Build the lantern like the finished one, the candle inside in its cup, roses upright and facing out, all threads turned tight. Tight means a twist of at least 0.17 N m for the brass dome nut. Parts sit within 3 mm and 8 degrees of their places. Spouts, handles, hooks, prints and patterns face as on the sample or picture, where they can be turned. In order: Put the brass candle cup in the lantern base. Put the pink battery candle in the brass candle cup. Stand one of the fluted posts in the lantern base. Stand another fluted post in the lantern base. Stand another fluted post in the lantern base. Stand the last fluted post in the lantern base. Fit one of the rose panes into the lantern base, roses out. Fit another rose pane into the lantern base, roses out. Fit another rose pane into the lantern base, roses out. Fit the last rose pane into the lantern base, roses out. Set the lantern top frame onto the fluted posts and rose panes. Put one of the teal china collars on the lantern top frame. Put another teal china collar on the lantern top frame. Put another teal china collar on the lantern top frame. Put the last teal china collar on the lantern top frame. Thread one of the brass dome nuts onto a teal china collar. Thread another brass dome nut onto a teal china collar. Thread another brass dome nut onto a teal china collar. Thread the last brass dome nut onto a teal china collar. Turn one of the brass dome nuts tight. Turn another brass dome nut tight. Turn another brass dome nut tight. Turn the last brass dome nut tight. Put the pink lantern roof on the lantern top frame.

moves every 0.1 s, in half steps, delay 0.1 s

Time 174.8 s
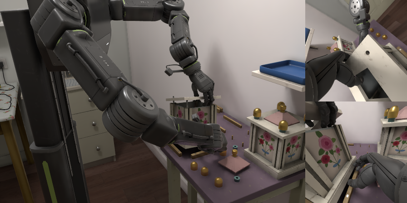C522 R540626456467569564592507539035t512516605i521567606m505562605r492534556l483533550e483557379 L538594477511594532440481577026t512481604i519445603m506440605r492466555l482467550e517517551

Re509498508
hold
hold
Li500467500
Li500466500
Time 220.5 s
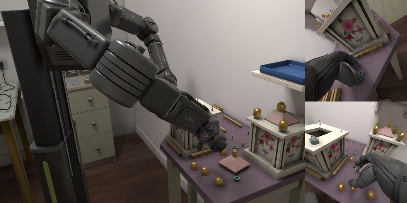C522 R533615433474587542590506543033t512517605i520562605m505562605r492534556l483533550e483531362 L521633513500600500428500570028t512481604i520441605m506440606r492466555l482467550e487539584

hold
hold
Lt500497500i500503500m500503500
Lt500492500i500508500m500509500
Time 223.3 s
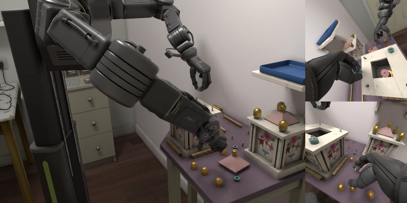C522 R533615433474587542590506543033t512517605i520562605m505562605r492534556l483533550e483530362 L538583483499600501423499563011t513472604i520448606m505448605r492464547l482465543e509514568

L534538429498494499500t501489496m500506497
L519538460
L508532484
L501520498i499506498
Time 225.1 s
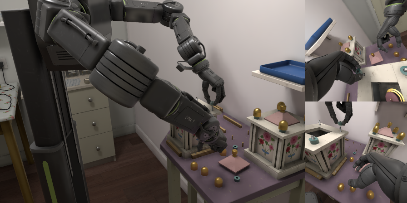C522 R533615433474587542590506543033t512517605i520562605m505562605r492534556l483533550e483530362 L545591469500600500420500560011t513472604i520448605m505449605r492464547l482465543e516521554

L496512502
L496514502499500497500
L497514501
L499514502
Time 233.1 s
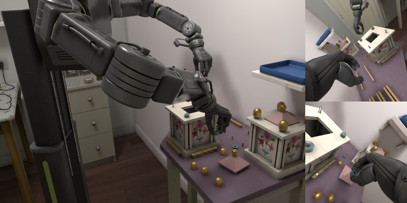C522 R541602440501600500587499549011t513529603i519552605m506552605r492535547l482535543e487532365 L544583525500600500464500593025t512480604i520442605m505442605r492467555l482467550e485511592

R430426595502480501500e539482532
R429438602502484501500
R424458605502488501500
R422472609
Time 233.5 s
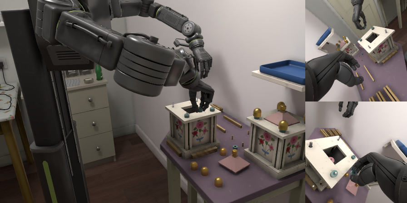C522 R530589456500600500581500559011t513529603i519552605m506552605r492535547l481535543e492529370 L544583525500600500464500593025t512480604i520442605m505442605r492467555l482467550e485511592

R419486612
R422494609e551536601
R435510589
R453522565
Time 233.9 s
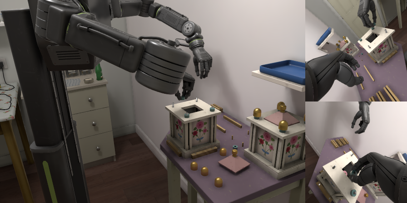C522 R517586474500600500579500561011t513529603i519552605m506552605r492535547l481535543e501535384 L544583525500600500464500593025t512480604i520442605m505442605r492467555l482467550e485511592

R473528535
R486524515
hold
R497506498 L498498496
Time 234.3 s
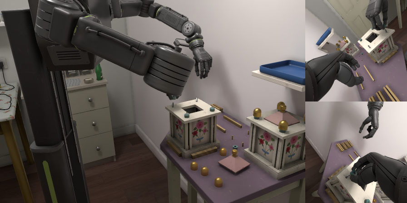C522 R511590483500600500579500561011t513529603i519552605m506552605r492535547l481535543e504540393 L544583525500600500463500593025t512480604i520442605m505442605r492467555l482467550e485511592

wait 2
R498500499
hold
R497500498501500498500
R495504497504500498500
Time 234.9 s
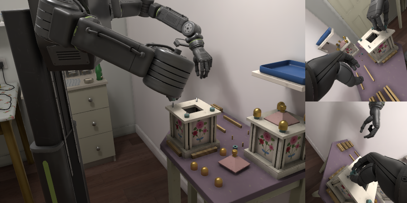C522 R511591483500600500579500561011t513529603i519552605m506552605r492535547l481535543e503540393 L544583525500600500463500593025t512480604i520442605m505442605r492467555l482467550e485511592

R493506496507500497500
R495510497507500497500
R495512497
R498512496
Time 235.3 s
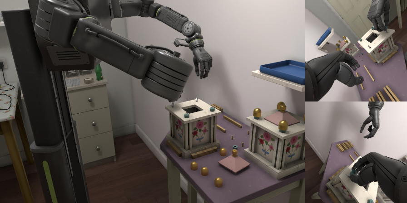C522 R511592483501600503579497561011t513529603i519552605m506552605r492535547l481535543e502542392 L544583525500600500464500593025t512480604i520442605m505442605r492467555l482467550e485511592

R498512496t501508498i500495498m499495498r500501500
R498512499
R498512499
R498512499
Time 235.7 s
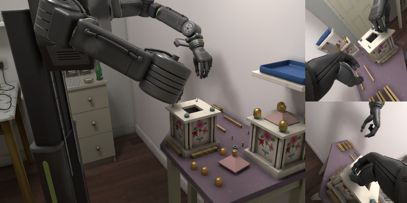C522 R511594482502600504579497561010t513528604i520551605m505551604r492536547l481535543e501543391 L544583525500600500464500593025t512480604i520442605m505442605r492467555l482467550e485511592

R497512498
R497512498t502509497
R497512498
R498510499
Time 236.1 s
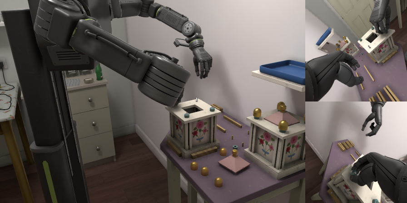C522 R511596483501600504579497561010t513528604i520551605m505551604r492536547l481535543e501544391 L544583525500600500463500593025t512480604i520442605m505442605r492467555l482467550e485511592

R498508499
hold
R498498499
hold
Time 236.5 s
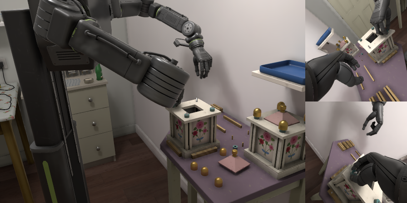C522 R511597483502600504579496561010t513529603i520551605m505551604r492536547l481535543e500545391 L544583525500600500464500593025t512480604i520442605m505442605r492467555l482467550e485511592

hold
Rt500509498i499494499
hold
R497500498
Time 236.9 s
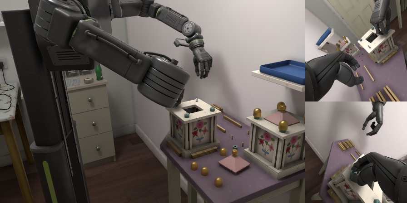C522 R511597483502600504579497561010t513529604i520551605m505551604r492536547l481535543e500545391 L544583525500600500464500593025t512480604i520442605m505442605r492467555l482467550e485511592

Rt500506498i499497499m500497499
Rt500501500i500500499m500499500
Rt501499500i500501500m500501500
Rt501498500i500501500m500501500
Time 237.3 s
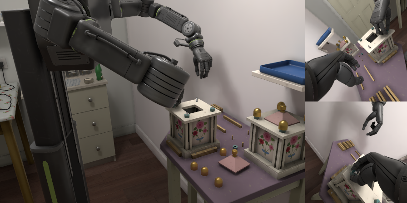C522 R511597483502600504579497561011t513528604i521552605m505552605r492536547l481535543e500545391 L544583525500600500463500593025t512480604i520442605m505442605r492467555l482467550e485511592

Rt500498500i500502500m500502500
Rt500497500i500503500m500502500
Rt500495500i500504500m500504500
Rt500494500
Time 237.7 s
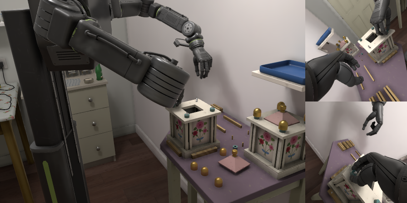C522 R511597483501600504579497561015t513527604i521555605m505554605r492536547l481535543e500545391 L544583525500600500464500593025t512480604i520442605m505442605r492467555l482467550e485511592

Rt500494500m500501500
Rt500495501
R499496497
R502484497498498499500
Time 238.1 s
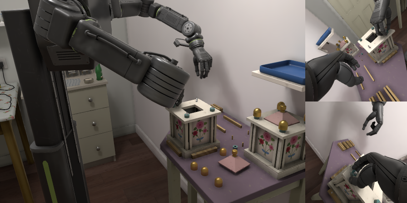C522 R511597483501600504579497561021t513523604i521557605m505556605r492536547l481535543e500545391 L544583525500600500463500593025t512480604i520442605m505442605r492467555l482467550e485511592

R513472494497492498500
R538462486493480493500i500501500m500501500r500500501l500499502
R561460480489470491500t500499500i500502500m500503500r500500503l500499503
R577462474487462487500i499502500r500499504
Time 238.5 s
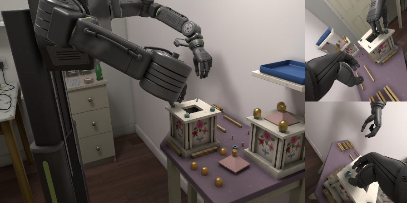C522 R515593481503600501575497567024t513520604i521558605m505557605r492536548l481534544e502542390 L544583525500600500464500593025t512480604i520442605m505442605r492467555l482467550e485511592

R585466469485458486500r500497504l500500503e517418478
R587470469487456484500m501501500r500498505e513422480
R589476467488456482500e510428485
R589484467488456482500r500500503l501499503e508436491
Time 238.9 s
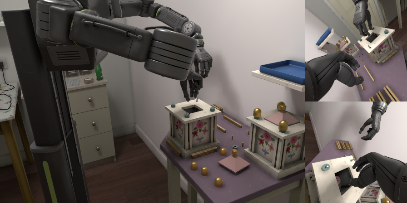C522 R529588477512599494556498583027t513520604i520559605m505559605r492534554l481534548e504529387 L544583525500600500464500593025t512480604i520442605m505442605r492467555l482467550e485511592

R589492467489456481500e508442496
R589504467490456479500e509448504
R588516464493456478500
R588532464493456478500
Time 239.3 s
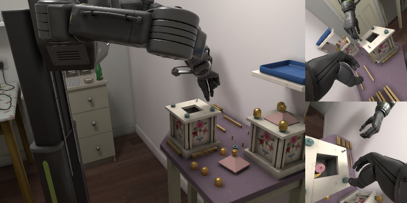C522 R544588471524597493533499594027t513520604i520559605m506559605r492534556l482533550e506519386 L544583525500600500463500593025t512480604i520442605m505442605r492467555l482467550e485511592

R587550466494456477500e517480535
R581576467495460478500e513524535
R574598472497466479500
R555620478498474484500
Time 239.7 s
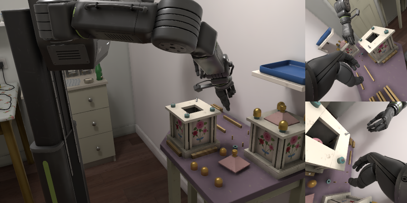C522 R559597466536593497509500600027t513520604i520559605m506559605r492534556l482533550e508516390 L544583525500600500463500593025t512480604i520442605m505442605r492467555l482467550e485511592

R534630484500484488500
R514636490500490493500
R500626493
R493602496
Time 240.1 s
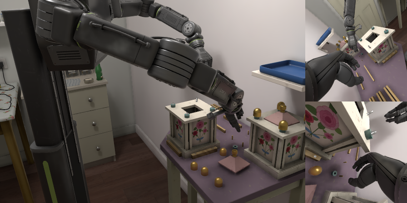C522 R567618464542591501499500600027t513520604i520559605m506559605r492534556l482533550e506536395 L544583525500600500463500593025t512480604i520442605m505442605r492467555l482467550e485511592

R492570497500500500500
R491540499
hold
hold
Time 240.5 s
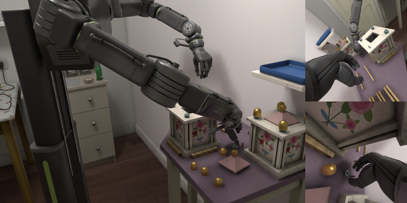C522 R566629464542591501499500600027t513520604i520559605m506559605r492534556l482533550e502549400 L544583525500600500463500593025t512480604i520442605m505442605r492467555l482467550e485511592

hold
hold
R497510501
R497522501
R496530499
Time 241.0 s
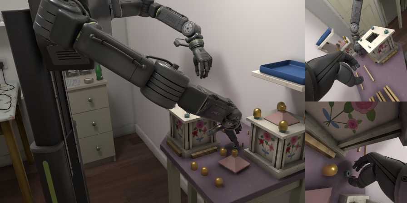C522 R566630464542591501499500600027t513520604i520559605m506559605r492534556l482533550e501550401 L544583525500600500464500593025t512480604i520442605m505442605r492467555l482467550e485511592

R497530498
hold
hold
R498506496
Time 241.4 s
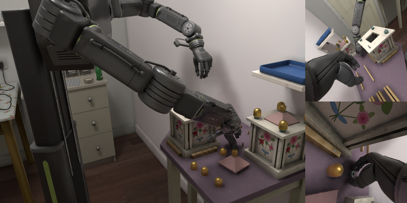C522 R566635464542591501499500600027t513520604i519558605m506559605r492534556l482533550e499554404 L544583525500600500464500593025t512480604i520442605m505442605r492467555l482467550e485511592

Rt500503500i501499500m500498500
Rt500508500i501493500m500492500
Rt500505500i501496501m500496500
Rt500505499i500498500r500500499l500500499
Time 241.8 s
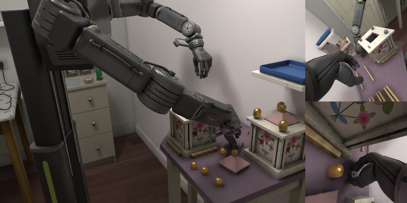C522 R566635465542591501499499600022t513522604i519557605m506557605r492534556l482533550e499555404 L544583525500600500464500593025t512480604i520442605m505442605r492467555l482467550e485511591

Rt500509497i500494498m499496498r500500497l500500498
Rt501511497i500493498m499495498l501500498
Rl501500498
Rr500500498l501500498
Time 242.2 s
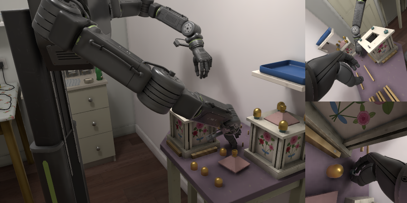C522 R566635465542591501499499600011t513530603i519555605m505552604r492534553l482533548e499555404 L544583525500600500463500593025t512480604i520442605m505442605r492467555l482467550e485511591

R496504495t500506498r500500498l500500498e506494502
R496492495r500500498l500500498
R496472495r500500498l500500498
R498436496i499494499r500500498
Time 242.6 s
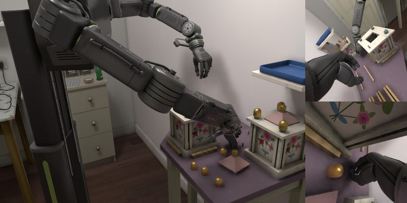C522 R566635464542591501499499600010t513531603i520555605m505551604r492533551l482533546e500554404 L544583525500600500464500593025t512480604i520442605m505442605r492467555l482467550e485511592

R496402502t501502499i499495499m501499500r500500498l500501498
R489378505500502500500t501503499r500501498e540384457
R482368512500504500500t501505499
R470366521500506500500t501507498m500498499l500501499e538352482
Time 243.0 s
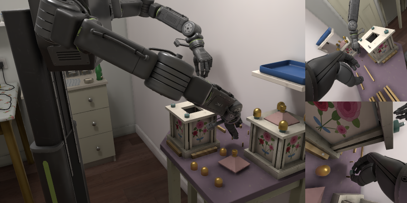C522 R566622465543590501499500600010t512530603i520554605m505551604r492534549l482534544e505541397 L544583525500600500464500593025t512480604i520442605m505442605r492467555l482467550e485511592

R456372531501508503500i499495499r499501499e523378484
R439382546501512503500t502508497i499494498m500497499e504430476
R426394559501514503500t502508498r500501499
R418408571500516500500r500501499
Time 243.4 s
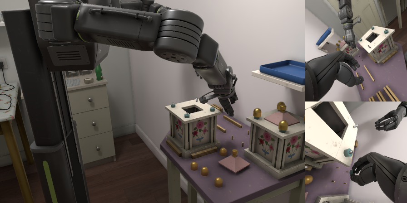C522 R560601469542591499503500600009t513531603i520554605m505552604r491535547l482535543e509521393 L544583525500600500464500593025t512480604i520442605m505442605r492467555l482467550e485512592

R414426577501514498500
R408450586501510498500
R407472587
R418498573t502506498i499495499r500501500
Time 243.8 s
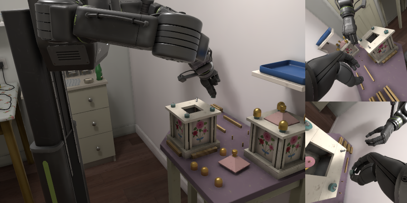C522 R546588482542591495511501599009t513531603i520553605m506552604r492536547l482535543e509523393 L544583525500600500464500593025t512480604i520442605m505442605r492467555l482467550e485511592

R439516553t502505498m500498499
R464526529t501504499
R481524511
R492516502
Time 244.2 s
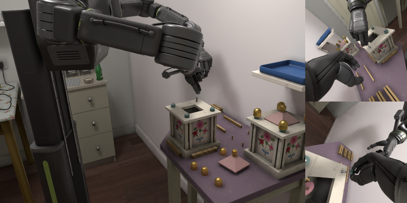C522 R535589492542591495512500599010t513530603i520554605m506551604r492536547l482535543e510529399 L544583525500600500463500593025t512480604i520442605m505442605r492467555l482467550e485511592

hold
hold
hold
hold
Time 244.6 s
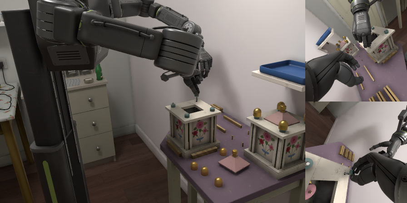C522 R535591493542591495512500599010t513529604i520553605m506551604r492536547l482535543e509531400 L544583525500600500464500593025t512480604i520442605m505442605r492467555l482467550e485511592

R497500498503500499500
R498500496505500496500t502506498i499496499m500499500
R496500495510500492500
R496502492516500487500
R496502492518500488500
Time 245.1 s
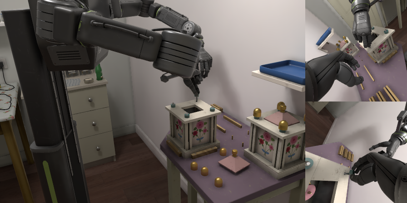C522 R535591493544590497512498599010t514530604i520553605m506551605r492536547l482535543e509532399 L544583525500600500463500593025t512480604i520442605m505442605r492467555l482467550e485511592

R497506493514500490500
R498508496509500494500
R498510499
R498510499
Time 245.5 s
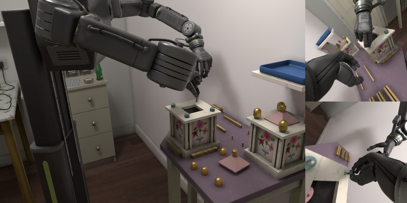C522 R535592492549587504511489599010t514530604i520554605m506551605r492536547l482535543e505538395 L544583525500600500464500593025t512480604i520442605m505442605r492467555l482467550e485511592

R497512498
R497512498
R498512499
R498512499e502500504
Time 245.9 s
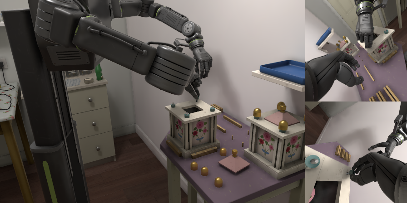C522 R535594492549587505511488599010t514530604i520553605m506551605r492536547l482535543e504540395 L544583525500600500463500593025t512480604i520442605m505442605r492467555l482467550e485511592

R498512499e502500504
R498512499
R498510499t500506499i499494499
R497508498
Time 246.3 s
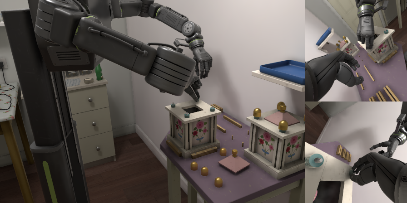C522 R535596492549587505511488599010t514530604i520553605m506551605r492536547l482535543e504540395 L544583525500600500464500593025t512480604i520442605m505442605r492467555l482467550e485512592

hold
R498498499t501508497i499495498m500499500
hold
hold
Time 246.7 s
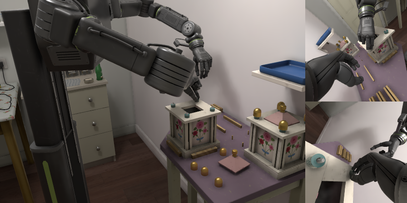C522 R534597492550587505511488599010t513530604i520553606m505551604r492536547l482535543e504541395 L544583525500600500463500593025t512480604i520442605m505442605r492467555l482467550e485512592

hold
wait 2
Rt500504499i500497499
Rt500501500i500500501m500500499
Rt500499500i500501500m500501500
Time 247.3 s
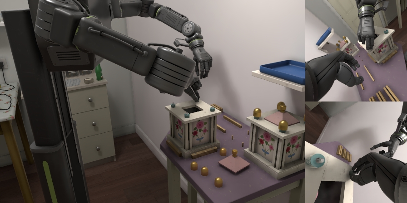C522 R535597492549587505511488599010t513530604i520553605m505551605r492536547l482535543e504541395 L544583525500600500464500593025t512480604i520442605m505442605r492467555l482467550e485512592

Rt500498500i500502500m500502500
Ri500502499m500503500
Rt500498500i500503500m500504500
Rt500496500m500504500
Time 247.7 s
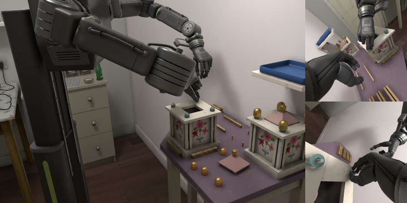C522 R535597493549587505511488599014t513527604i520555605m505553604r492536547l482535543e504541395 L544583525500600500463500593025t512480604i520442605m505442605r492467555l482467550e485512592

hold
Rt500496500i500501500m500502501r500500503l500499503
Rr500498505
R497492498t500498501m500501501r500499503l500498505
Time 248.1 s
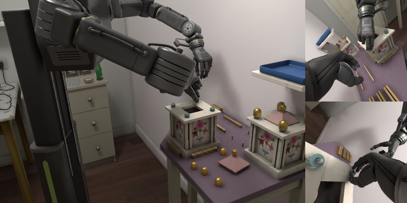C522 R535597493549587505511488599021t513523604i520557606m505557605r492536548l482535544e504541395 L544583525500600500463500593025t512480604i520442605m505442605r492467555l482467550e485512592

R497476498t500498501m500501500r500499504
R494456487501506503500r500499504l500500502
R492438468500514507500t500499500l501500501
R490436446500526514500t500495500i500505500m500504500l501500501
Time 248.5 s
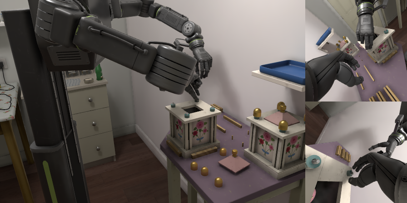C522 R534594492549587505512488599025t513521605i520558605m505558605r492534553l482533548e505539395 L544583525500600500464500593025t512480604i520442605m505442605r492467555l482467550e485512592

R488450427501534520500m500505500r500500501
R485466416502540523500l500500501
R484478411504542524500i500502500e471484438
R484488408504542524500e467486438
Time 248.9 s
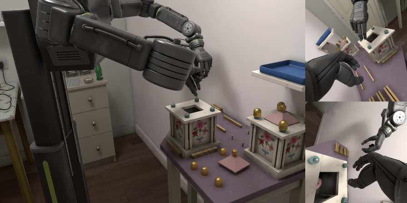C522 R533585482541591498530489595033t513516605i520562605m505563605r492534555l482533549e503534387 L544583525500600500464500593025t512480604i520442605m505442605r492467555l482467550e485512592

R484496408505544525500e462490437
R482506407505544525500
R483514405508544524500
R483526405509542523500
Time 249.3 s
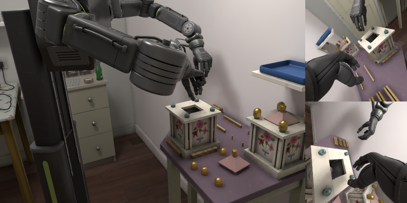C522 R530584466526596492553492584035t513516605i520563605m505563605r492534555l482533550e496533376 L544583525500600500464500593025t512480604i520442605m505442605r492467555l482467550e485512592

R483538405512542522500
R483556405512542522500
R484576408513542520500
R485598416512536518500e438524464
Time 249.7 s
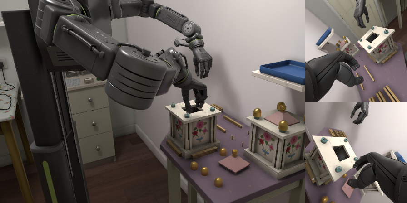C522 R527590451511599494573496568035t513516605i520563605m505563605r492534555l482533550e486535365 L544583525500600500464500593025t512480604i520442605m505442605r492467555l482467550e485512592

R487616432510530514500e451532480
R490626450506520509500
R493630471504512505500
R493614486
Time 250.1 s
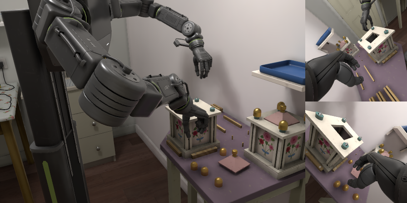C522 R525608439501600499585499553035t513516605i520563605m505563605r492534555l482533550e476540361 L544583525500600500463500593025t512480604i520442605m505442605r492467555l482467550e485512592

R494588494502504501500
R497556498500502500500
hold
R498510499
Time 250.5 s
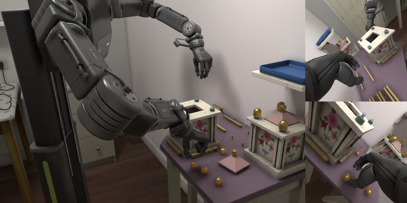C522 R524624437500600500586500551035t513516605i520563605m505563605r492534555l482533550e474548364 L544583525500600500464500593025t512480604i520442605m505442605r492467555l482467550e485512592

hold
hold
hold
R498508499
R498520499
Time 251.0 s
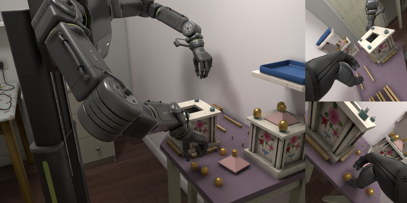C522 R524626437500600500586500551035t513516605i520563605m505563605r492534555l482533550e474548364 L544583525500600500463500593025t512480604i520442605m505442605r492467555l482467550e485512592

R497534501
R497542501
R498540499
R498532499
